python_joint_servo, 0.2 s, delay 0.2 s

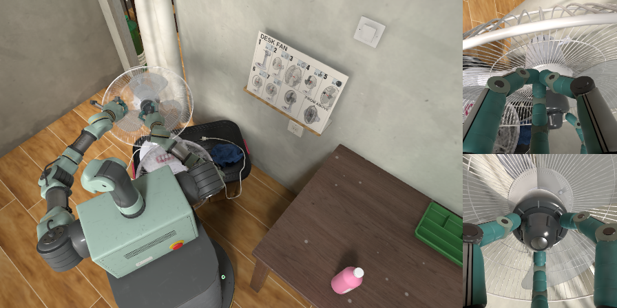R joints 23 17 -25 101 0 -64 32, 665 -210 780, 94 -10 -31, 32 41 85, 54, tips 0 -35 147, 31 17 146, -30 17 146. L joints 65 6 -70 69 40 -48 -130, 728 -100 829, 74 -47 -48, 41 -26 88, 0, tips 0 7 146, 7 -4 146, -6 -4 147. Torso joints 257. Base. Camera -398 -68 1949, 47 -26 -84, -48 -88 0
right.servo_j([0.402, 0.289, -0.445, 1.768, 0.004, -1.124, 0.567])
right.gripper.move(0.054)
right.move_thumb(0.000, -0.035, 0.147)
right.move_index(0.031, 0.017, 0.146)
right.move_middle(-0.030, 0.017, 0.146)
left.servo_j([1.128, 0.113, -1.220, 1.207, 0.700, -0.839, -2.262])
left.gripper.move(0.000)
left.move_thumb(0.000, 0.007, 0.146)
left.move_index(0.007, -0.004, 0.146)
left.move_middle(-0.006, -0.004, 0.147)
torso.move(0.257)
base.move(0.000, 0.000, 0.000)

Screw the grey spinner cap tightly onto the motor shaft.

right.servo_j([0.577, 0.506, -0.819, 1.767, 0.042, -1.263, 0.016])
right.move_index(0.031, 0.018, 0.146)
left.servo_j([1.129, 0.113, -1.220, 1.208, 0.701, -0.840, -2.261])
left.move_thumb(0.000, 0.003, 0.145)
left.move_index(0.003, -0.002, 0.144)
left.move_middle(0.000, -0.002, 0.145)
